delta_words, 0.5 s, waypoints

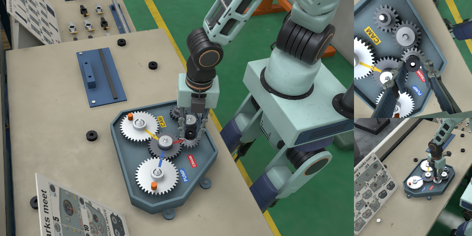R 89 734 594, 0 100 1, 100 0 0, 31. Base. Camera 828, 5 75 65, 100 -7 0

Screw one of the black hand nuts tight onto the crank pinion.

R away 1 tipnear 1 cw 62 tipleft 1 close 13
